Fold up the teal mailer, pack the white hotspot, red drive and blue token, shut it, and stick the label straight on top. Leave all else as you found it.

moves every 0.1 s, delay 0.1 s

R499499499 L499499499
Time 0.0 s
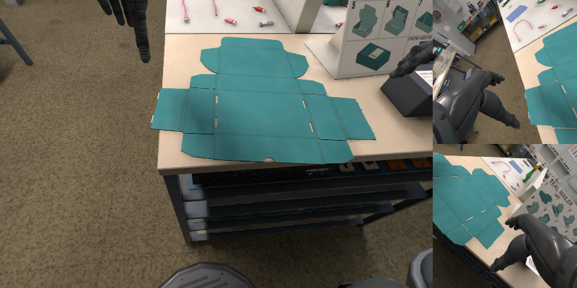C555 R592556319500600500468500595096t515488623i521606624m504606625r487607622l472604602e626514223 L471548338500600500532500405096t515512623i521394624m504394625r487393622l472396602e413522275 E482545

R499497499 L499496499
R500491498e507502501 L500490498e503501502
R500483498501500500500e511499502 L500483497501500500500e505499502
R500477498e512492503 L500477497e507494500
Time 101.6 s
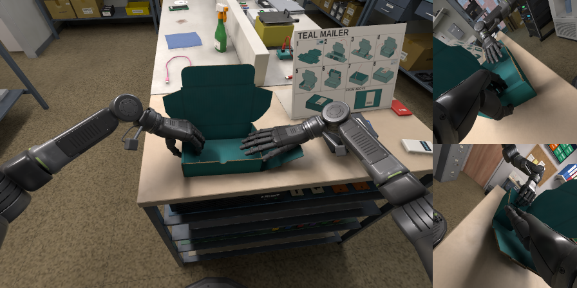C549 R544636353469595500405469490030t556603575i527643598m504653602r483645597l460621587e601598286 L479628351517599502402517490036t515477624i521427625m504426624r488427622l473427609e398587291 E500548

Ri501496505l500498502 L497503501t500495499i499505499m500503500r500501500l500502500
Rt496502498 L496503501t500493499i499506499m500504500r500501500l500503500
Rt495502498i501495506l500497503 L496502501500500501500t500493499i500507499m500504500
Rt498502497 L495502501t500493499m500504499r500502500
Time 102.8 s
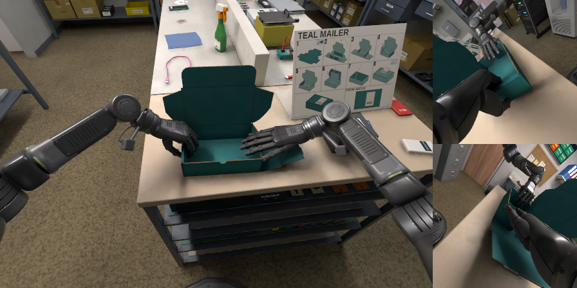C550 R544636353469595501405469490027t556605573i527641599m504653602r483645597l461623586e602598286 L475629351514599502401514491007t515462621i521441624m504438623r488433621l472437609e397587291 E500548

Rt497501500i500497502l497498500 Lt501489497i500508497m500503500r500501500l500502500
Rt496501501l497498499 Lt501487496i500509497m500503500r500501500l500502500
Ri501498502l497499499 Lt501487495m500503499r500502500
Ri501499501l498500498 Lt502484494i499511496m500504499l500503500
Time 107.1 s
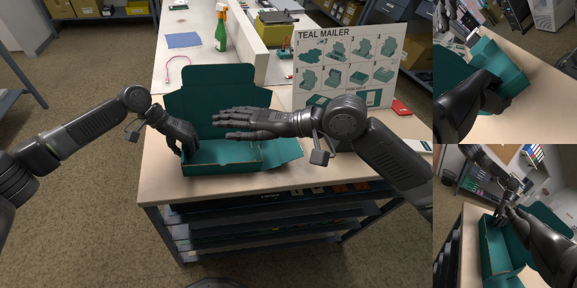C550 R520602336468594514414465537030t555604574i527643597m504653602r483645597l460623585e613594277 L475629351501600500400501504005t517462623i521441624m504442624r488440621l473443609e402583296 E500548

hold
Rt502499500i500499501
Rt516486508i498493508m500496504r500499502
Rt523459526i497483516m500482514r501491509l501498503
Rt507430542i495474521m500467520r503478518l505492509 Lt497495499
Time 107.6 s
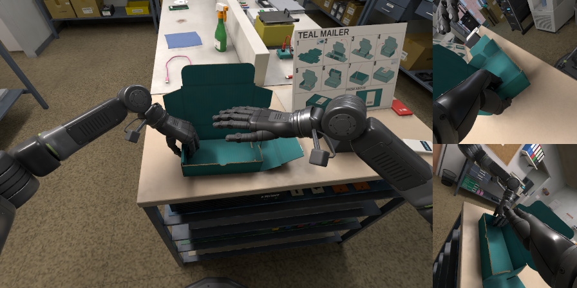C550 R520602336468594514414465537036t569591582i525637604m504648607r483643600l460623585e613594277 L475629351501600500400501504005t517462623i521441624m504442624r488440621l473443609e402583296 E500548

Rt467411543i496474518m500466516r504476518l509486514
Rt445421527m500475510r503478513l510485513
Rt450451508i499487506m500483504r502485507
Rt474475498r501487505l503494504
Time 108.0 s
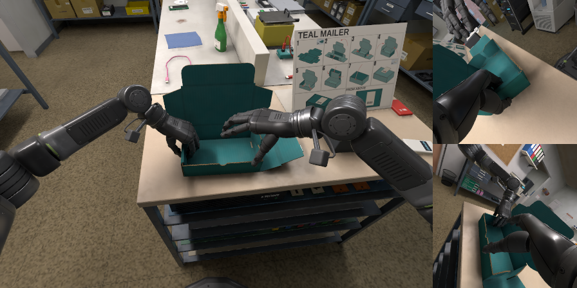C550 R520602336468594514414465537096t528498626i521611622m504612625r487615619l470607600e613594277 L475629351501600500400501504005t517462623i521441624m504442624r488440621l473443609e402583296 E500548

hold
Rt494495499l501499501
hold
Rt496500500i500498501m500499500r500499500
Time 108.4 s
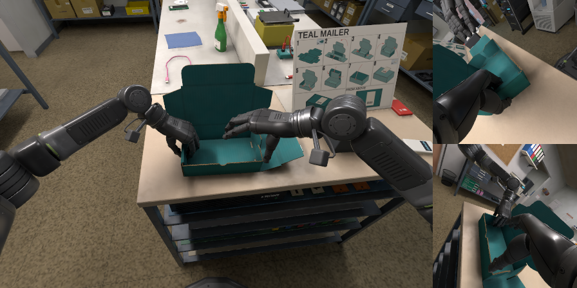C550 R520602336468594514414465537096t516488623i521606624m504606625r487607622l471605602e613594277 L475629351501600500400501504005t517462623i521441624m504442624r488440621l473443609e402583296 E500548

R491501499500505500500t499506501i500489501m500494500r500493500l501495503
R478504498501512500500t500511501i500484501m500488500r500488500l501491505
R467506496501517501500t500513501i500486500m500488500r500489500
R464506496502519502500t500512501i500489500m500488500r500489500l500491504
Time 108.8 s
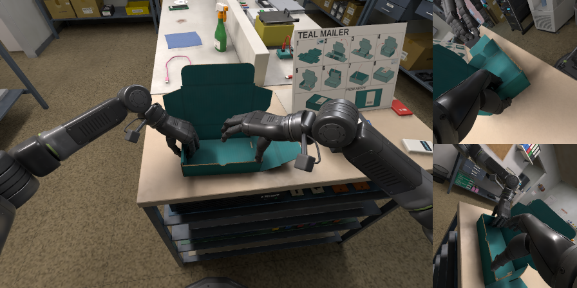C550 R513604336470594519420465548082t515496624i521591625m504596625r487597622l472597606e608598279 L475629351501600500400501504005t517462623i521441624m504442624r488440621l473443609e402583296 E500548

R464506496502519502500i500488500m500488500r500488500l500490503
R465506496502519502500t500503499i500494500m500488500r500488500l500490502
R465505497502520502500t500501498i500495500m500489500r500489500l500492501
R464505497502520501500t500507499i500497500m500495500r500495500l500494500
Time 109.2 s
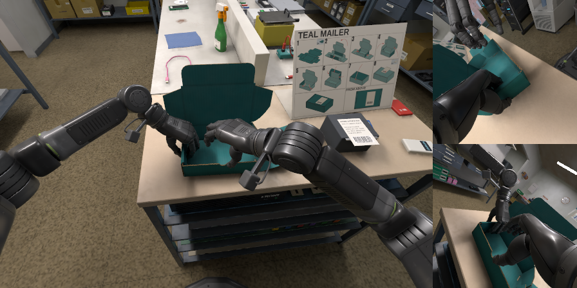C550 R499606334474592528437461567063t515504625i521582625m504582625r487583622l472585609e592610282 L475629351501600500400501504005t517462623i521441624m504442624r488440621l473443609e402583296 E500548

R465505497502519501500t500510500m500497500r500496500l500495500
R465506497502519501500t499500500i500499500l500497500
R471512497502517501500t500503500i500496500m500497500
R479519498502512501500i500499500m500499500
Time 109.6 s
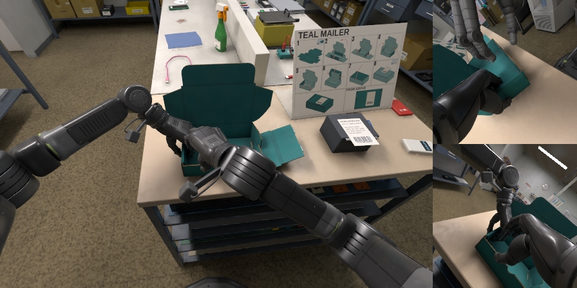C550 R485609333480591536457459580054t515509625i521579625m504578625r487579622l472581609e570618281 L476629351501600500400501504005t517462623i521441624m504442624r488440621l473443609e402583297 E500548

R489519499501507501500t500504500
R497510500t500501500
Rt500505500i500498500m500499500
Rt500503500i500501500m500501500
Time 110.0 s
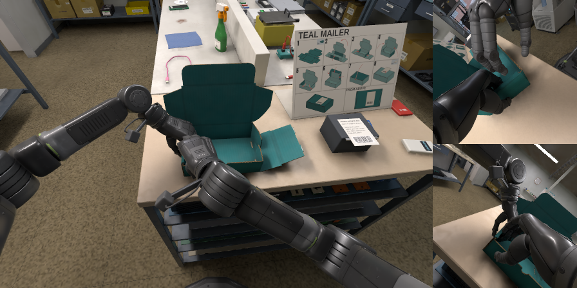C550 R482615333482591538462458582050t515513625i521578625m504578625r487579622l472581609e567621278 L476629351501600500400501504005t517462623i521441624m504442624r488440621l473443609e402583297 E500548

R501500500t500504500i500498500m500499500
R501502500t500501500i500501500m500501500
R501508500
R501513499t500499500
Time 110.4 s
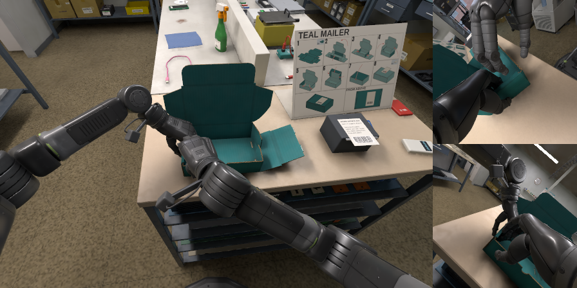C550 R482616333482591538462458582047t515516625i521577625m504578625r487579622l472581609e567622277 L476629351501600500400501504005t517462623i521441624m504442624r488440621l473443609e402583297 E500548

R501515499
R501513499
R502513499
R502516499499500499500
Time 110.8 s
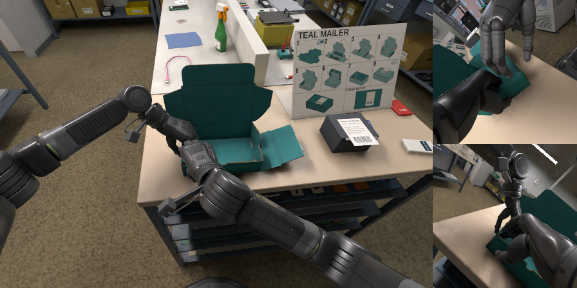C549 R482619333481590540463456582049t515515625i521580625m504578625r487579622l472581609e569623275 L475629351501600500400501504005t516462623i521441624m504442624r488440621l473443609e402583297 E500548

R502519500 Lt499495498m500502499
R501521501i501495501
R501520502i501493501
R501517503i501490501
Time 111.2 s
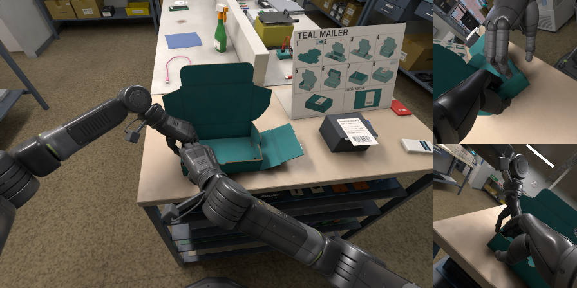C549 R482621332479588542463453580052t515515625i521586625m504578625r487579622l472581609e570624273 L475630352500600501400500504006t516462623i521441624m504442624r488440621l473443609e402583298 E500548

R501507505i500487501
R500496506i499485500e493494514
R498487506i499485500e490492518
R498482504i500488499
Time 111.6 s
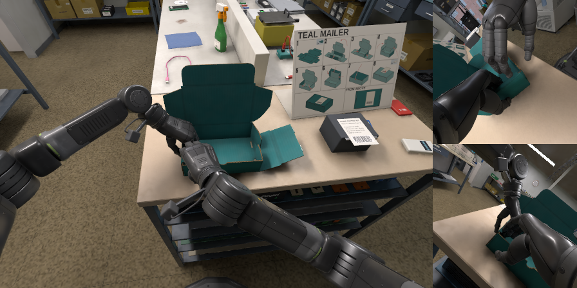C550 R482617332481590539462457582045t515515625i521573626m504578625r487579622l472581609e569623275 L476629351501600500400501504005t517462623i521441624m504442624r488440621l473443609e402583296 E500548

R499484501i500496499
Ri500505500
Ri500507500
Ri500506500 L500504500
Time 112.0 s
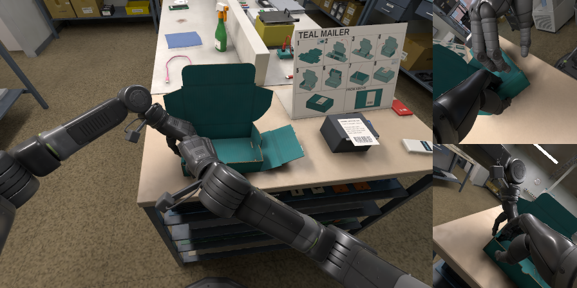C550 R482615333482591538462458582046t515515625i521575625m504578625r487579622l472581609e567621278 L475630351501600500400501504005t517462623i521441624m504442624r488440621l473443609e402583297 E500548

Ri500503500
hold
hold
R502499500
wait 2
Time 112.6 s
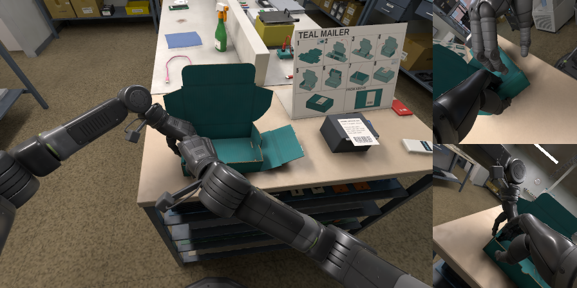C550 R482614333482591538462458582048t515515625i521578625m504578625r487579622l472581609e567621278 L476630351501600500400501504005t517462623i521441624m504442624r488440621l473443609e402583297 E500548

hold
R501508501
R501515501
R501518500
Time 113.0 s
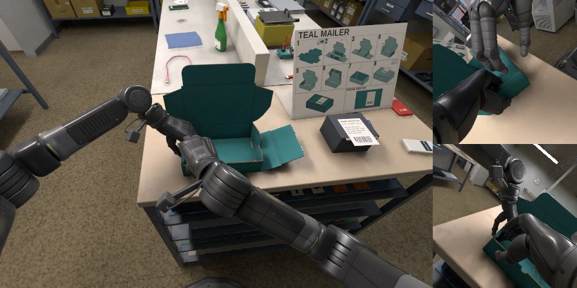C550 R483617333482591538462458582048t515515625i521578625m504578625r487579622l472581609e568622277 L476630351501600500400501504005t517462623i521441624m504442624r488440621l473443609e402583296 E500548

R501515498
R502515498
R502519499
R501523500
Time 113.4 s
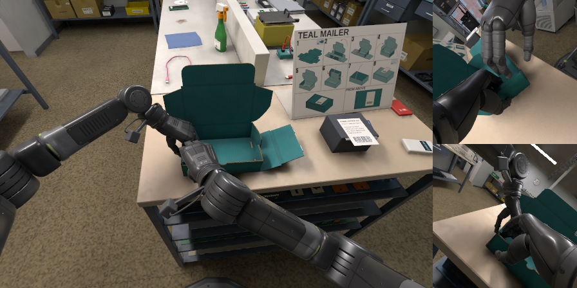C549 R483620333480589541463455581050t515515625i521582625m504578625r487579622l472581609e570624274 L475630352501600500400501504005t516462623i521441624m504442624r488440621l473443609e402583297 E500548

R501526501i501494501
R501525502i501490501
R502522504
R502513507i499484500
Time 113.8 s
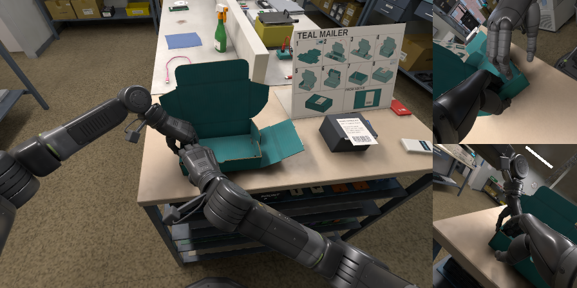C549 R482622332478588543463452579054t515515625i523590625m504578625r487579622l472581609e571625272 L475630352500600501400500504006t516463623i521442624m504443624r488440621l473443609e402583298 E500548

R502504507i498481500e494495512
R501496507i498479499e492493515
R500491504i498479499
R499486502i499482498
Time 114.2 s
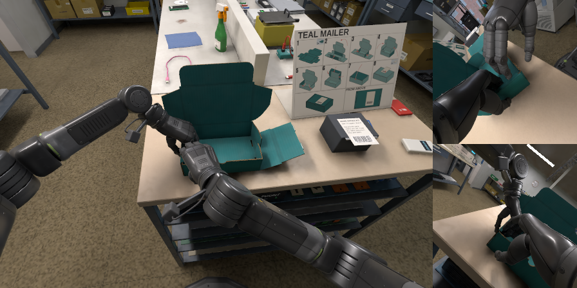C550 R483620333480589541463455581049t515515625i521580626m504578625r487579622l472581609e569623275 L475630351501600500400501504006t516462623i521441624m504442624r488440621l473443609e402583297 E500548

R499482501
R500486501i500502500
R500493500i501511501
Ri501512502
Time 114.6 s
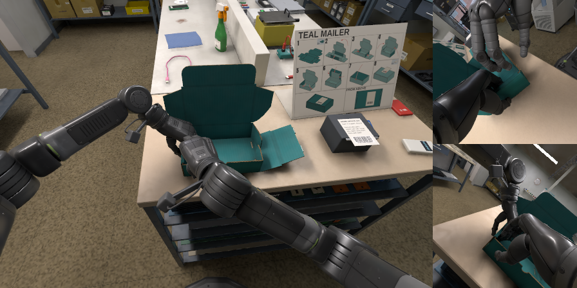C550 R482615333482591538462458582043t515515625i520568624m504578625r487579622l472581609e567621278 L476630351501600500400501504005t516462623i521441624m504442624r488440621l473443609e402583296 E500548

hold
Ri500503500
R504491501
R510477503500498499500
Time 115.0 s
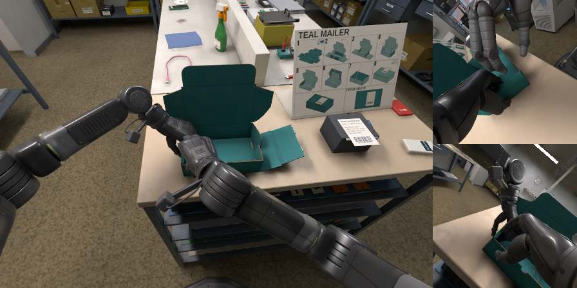C550 R482614333482591538462458582048t515515625i521578625m504578625r487579622l472581609e567621278 L475630351501600500400501504005t516462623i521441624m504442624r488440621l473443609e402583296 E500548

R524474507499495499500
R541485510498491498500
R554496512498488498500e564481498 Lt500495499i499506499m501502499
R559501513498487497500
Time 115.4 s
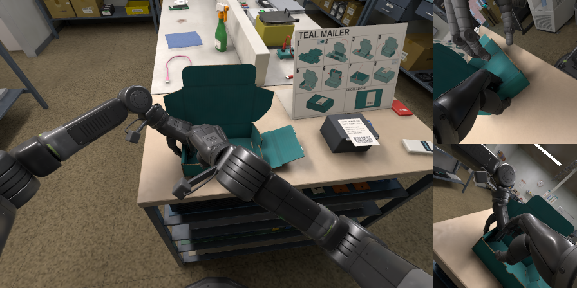C550 R494607336481592535454460579048t515515625i521578625m504578625r487579622l472581609e582615281 L476630351501600500400501504005t516462623i521441624m504442624r488440621l473443609e403583296 E500548

R559501513497486497500
R558501513497486498500
R557501513497486498500
R557502512497487498500
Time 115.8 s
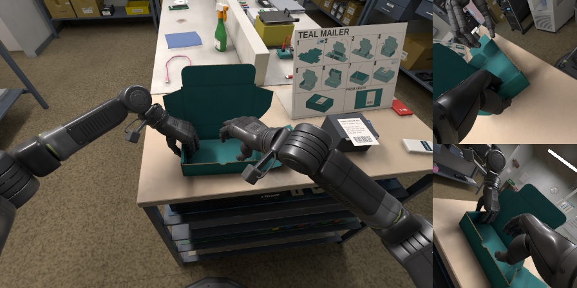C550 R520608342478594527436465569048t515515625i521578625m504578625r487579622l472581609e607603275 L475630351501600500400501504006t516462623i521442625m505442624r488440621l473443609e402583296 E500548

R557502512497487498500
R556502513497487498500
R556501513497487497500
R555501513497487497500
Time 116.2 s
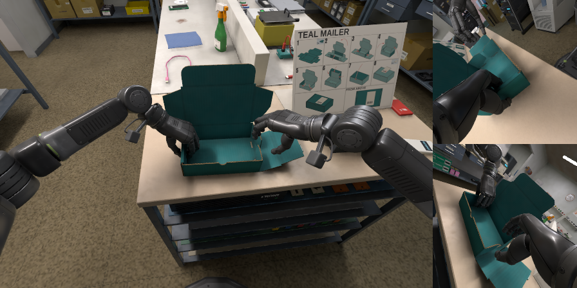C550 R540609347477595521425469559048t515515625i521578625m504578625r487579622l472581609e622589268 L475630351501600500400501504006t516462623i521442625m505442624r488440621l473443609e402583296 E500548

R555501512497486497500
R555501513498486498500
R554501512498486498500
R553503512498486497500
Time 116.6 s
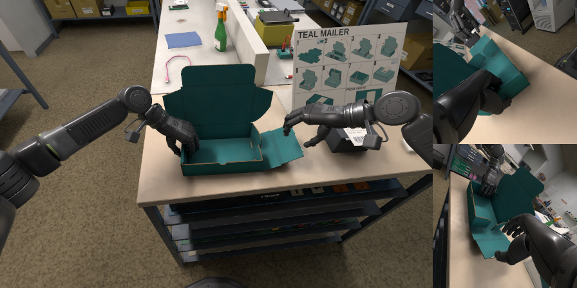C550 R563609352477596513415474545048t515515625i521578625m504578625r487579622l472581609e624585268 L475630351500600500400500504006t516463623i521442625m505442624r488440621l473443609e402583296 E500548

R543509510498488497500
R526518507499493498500
R510526503499497499500
R500529500
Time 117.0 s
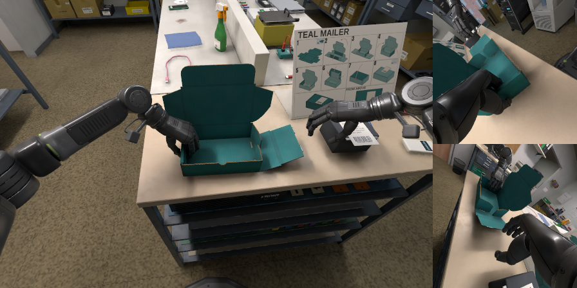C550 R578615355478597508409476533048t515515625i521578625m504578625r487579622l472581609e621586272 L475630351500600500400500504006t517463623i521442625m505443624r488440621l473443609e402583296 E500548

R493526500500496500500
R488521500501492502500
R485513502501487504500 Lt500493498i500506498
R484506503501484506500
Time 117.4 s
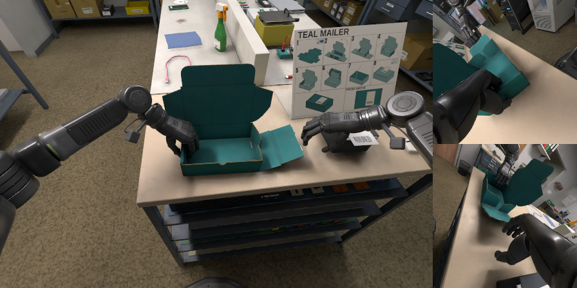C550 R575625355475597507407475526048t515515625i521578625m504578625r487579622l472581609e617590275 L475630351500600500400500504006t517463623i521442625m505443624r488440621l473443609e402583296 E500548

R483496504502483508500
R481487502502485511500
R477482501501488512500m500505501
R478479500500490512500
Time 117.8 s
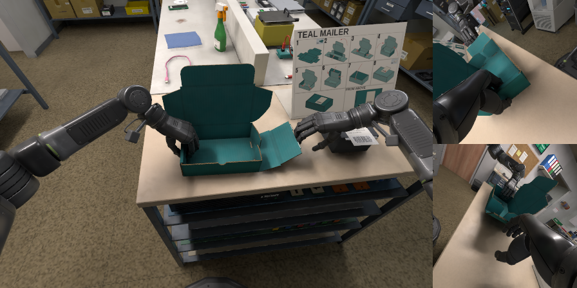C550 R568622357462592502408462505047t515515625i521578625m504576625r487579622l472581609e610591283 L475630351500600500400500504005t517463623i521442625m505443624r488440621l473443609e402583296 E500548

R477478500500493512500m500504501
R475480498500496511500
R473483497500499509500m500503500
R472486497500500507500m500503500
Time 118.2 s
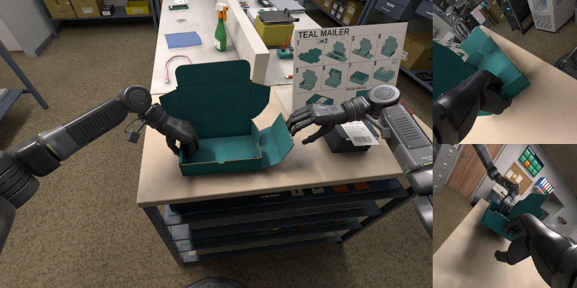C550 R559614356447585499415447498048t515515625i521578625m504578626r487579622l472581609e606593286 L475630351500600500400500504006t517463624i521443625m505443623r488440621l473443609e402583296 E500548

R471488497500500505500e496505499 Lm500500501
R470491497500500503500
R470494497500500502500
R471497497
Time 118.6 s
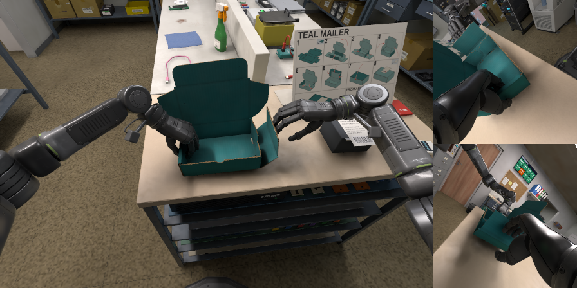C550 R547610355442581498419442498049t515515625i521578625m504580625r487579622l472581609e604596286 L475630351501600500400501504006t517463623i521442625m505443624r488440621l473443609e402583296 E500548

R474499497 Li499506498m499502499
R476502498m501500500
R480505498
R484507498m500499500
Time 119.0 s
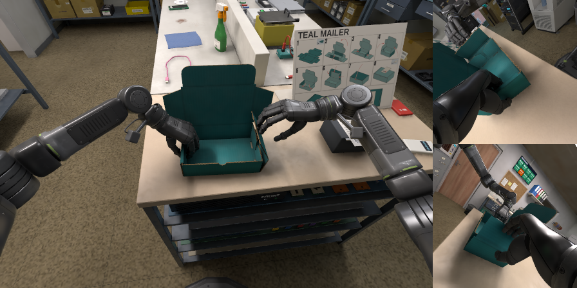C550 R537611355441581498419441498049t515515625i521578625m504580625r487579622l472581609e600598286 L475630351500600500400500504005t516463623i520442625m504443624r488440621l473443609e402583296 E500548

R486509498i500501501
R487511498m499498500
R489513498
R491513499
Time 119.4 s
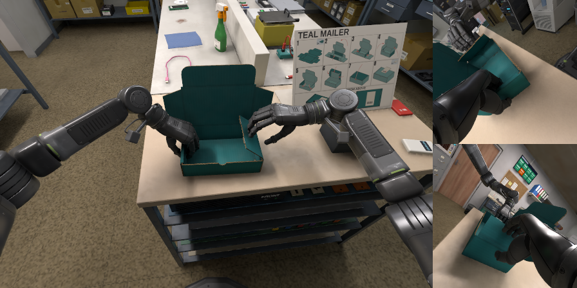C550 R532615354441581498419441498049t515515625i521579626m504579625r487579622l472581609e598601286 L475630351501600500400501504005t516463623i520442625m504443624r488440621l473443609e402583296 E500548

R492515499500499498500
R494515500500499496500
R495514500501498491500i500499499
R495510501501498485500
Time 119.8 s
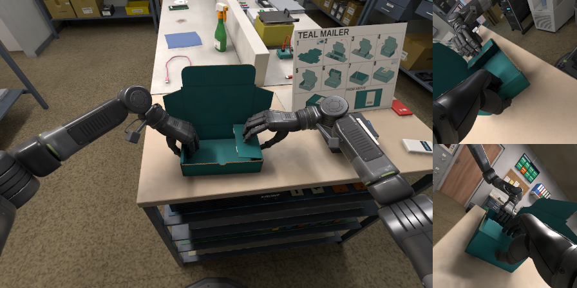C550 R529621354444583498417444497048t515515625i521579626m504578625r487579622l472581609e596602287 L475630351500600500400500504005t516463623i520442625m504443624r488440621l473443609e402583296 E500548

R494507500501498481500e502485512
R493507500501499480500m501500500e502484512
R495506499501500484500
R497503499500500491500i500501501
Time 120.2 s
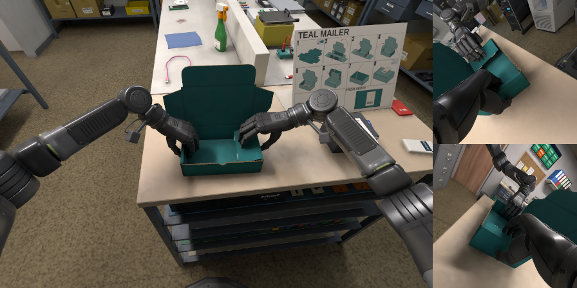C550 R528624355466594498406466494048t515515625i521577625m504579625r487579622l472581609e596596291 L475630351501600500400501504005t516463623i520442625m504443624r488440621l473443609e402583296 E500548

R499501499500500497500
hold
R500500499
Rt500503500r500497500l500497500
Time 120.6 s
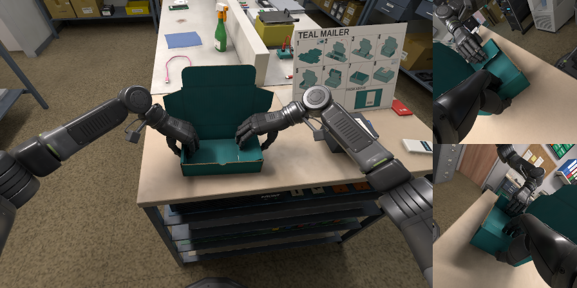C550 R527625355471596498405471494048t515515625i521578626m505579625r487579622l472581609e596595292 L475630351501600500400501504005t516463623i520442625m504443624r488440621l473443609e402583296 E500548

R501501499500500498500t500505500i500499500m499500500r500495500l500495500
R501503499500500495500t500505500r500495500l500495500
R501504499500500494500t500507499i500495499m500497500r500496500l500496500 Lt499493498m501501500
R501504499500500494500i500494499r500498500
R501504499500500494500t500505499i500494499m500496499l500498500
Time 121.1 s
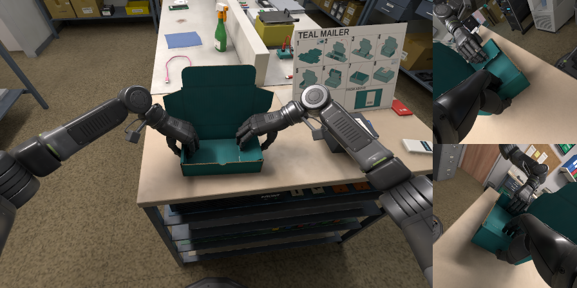C550 R528626355477597499403477494042t515520624i521576625m504577625r487574622l472575609e596594293 L475630351501600500400501504005t516463623i520442625m504443624r488440621l473443609e402583296 E500548

R501504499500501495500t501504499i500494499m500496499r500498499l500498500
R502503498500501496500i500495500l500498500
R503503498500500497500t501503500m500498500r500498500l500498500
R503502499500500498500t500503500
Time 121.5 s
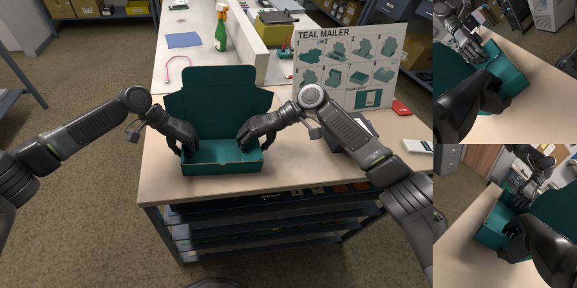C550 R529627354484599499401484495035t515524623i521573625m504574624r487572621l472573609e597593293 L475630351501600500400501504005t516463623i520442625m505443625r488440621l473443609e402583296 E500548

R503502499500500499500t500504500i500497500l500498500
R504501499500500499500i500496500m500498501l500498500
R504501499t500503499m500498500r500499500l500498500
R504500499500499499500t500504499i500495499m500497500l500498500
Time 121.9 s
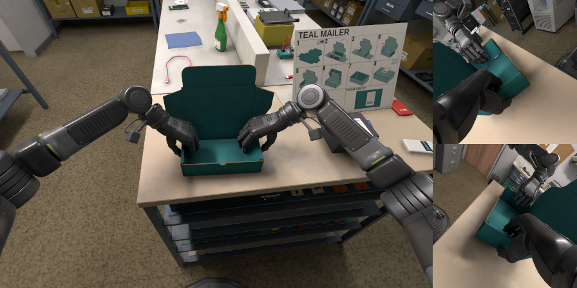C550 R530628354486599499401486495030t515527623i521571625m504573625r487572622l472570609e597593293 L475630351501600500400501504005t516463623i520442625m505443625r488440621l473443609e402583296 E500548

R504500499t500505500i500494499m500497500r500499500l500497500
R504500499500499500500t500505500i500494499m500497500r500499500
Rt500505499i500493499m500497499r500498500
Rt501507498i500492498m500496499l501498500
